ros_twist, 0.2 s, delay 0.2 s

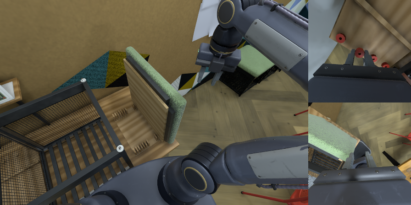R 289 -327 527, 3 -1 -100, -64 -77 -2, 36. L 94 608 52, 0 0 -100, 67 -74 0, 29. Base. Camera 38 -26 881, 53 -22 -82, -38 -92 0

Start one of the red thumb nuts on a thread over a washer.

right_twist: {linear: {x: 0.000, y: 0.000, z: 0.000}, angular: {x: 0.00, y: 0.00, z: 0.00}}
right_gripper: {position: 0.036}
left_twist: {linear: {x: 0.068, y: -0.034, z: 0.224}, angular: {x: 0.02, y: 0.00, z: 0.00}}
left_gripper: {position: 0.024}
cmd_vel: {linear: {x: 0.000, y: 0.000}, angular: {z: 0.00}}
